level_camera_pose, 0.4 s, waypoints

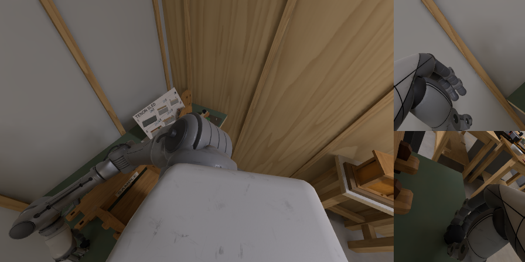R -481 742 41, 0 100 -1, 57 0 -82, 26, tips 15 29 134, 27 72 136, 7 71 135, -10 44 66. L -646 388 -99, -29 91 28, 66 41 -63, 32, tips 15 -27 134, 25 -75 135, 7 -74 135, -11 -75 131. Base. Head -81 46. Camera 1590, 0 72 70, 100 0 0
R380685260500600499557500418026t500500500i500500500m500500500r500500500 L339597225471591528566541437032t500500500i500500500m500500500r500500500 B500500500 E500500

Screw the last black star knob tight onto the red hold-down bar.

R380682260500600499557500418012t504540482i496476491m499481491r500501495 Lt500499500 E501500
